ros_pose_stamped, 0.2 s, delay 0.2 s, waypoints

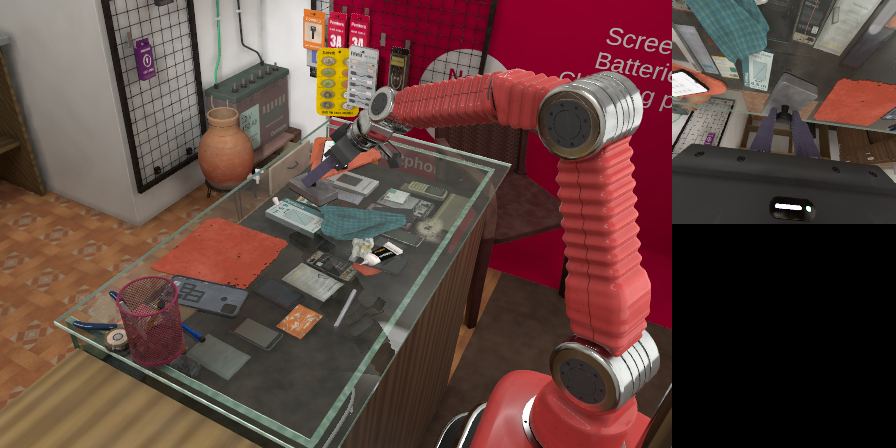R 685 -207 111, 66 1 -75, -1 100 0, 27. Camera 124 761 772, 37 -73 -58, -88 -48 4
pose: {position: {x: 0.6854, y: -0.2070, z: 0.1105}, orientation: {x: -0.003, y: 0.937, z: 0.003, w: 0.351}}
gripper: {position: 0.0272}

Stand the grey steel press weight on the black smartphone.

pose: {position: {x: 0.7237, y: -0.3223, z: 0.1143}, orientation: {x: 0.167, y: 0.919, z: -0.061, w: 0.352}}
gripper: {position: 0.0097}
